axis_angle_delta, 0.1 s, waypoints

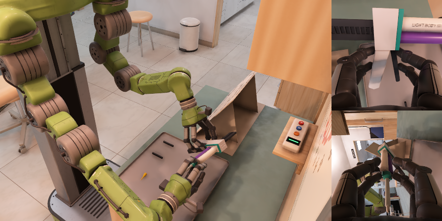R 617 -44 917, 3 100 -7, -1 -7 -100, 21, tips 19 -18 147, 18 19 147, -18 19 147, -18 -19 147. L 575 90 883, 57 -20 -80, -22 -97 8, 34, tips 18 22 144, 18 -27 147, -18 -36 147, -18 30 145. Base. Camera 850 -582 1597, -43 66 -61, 83 55 0

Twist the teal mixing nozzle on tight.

right position: 0.0 0.0 0.0; rotation: 0.74 0.67 -0.01 0.6; gripper: 1.3; thumb: 0.0 0.5 0.0; index: 0.0 -0.5 0.0; middle: 0.0 -0.5 0.0; ring: 0.0 0.6 0.0
left position: 0.0 0.0 0.1; rotation: 0.52 -0.24 -0.82 0.6; gripper: 1.9; thumb: 0.1 -2.7 -1.4; index: -0.1 4.2 -1.9; middle: -0.1 4.5 -1.8; ring: -0.1 -3.8 -1.6
base: 0.0 0.0 0.0
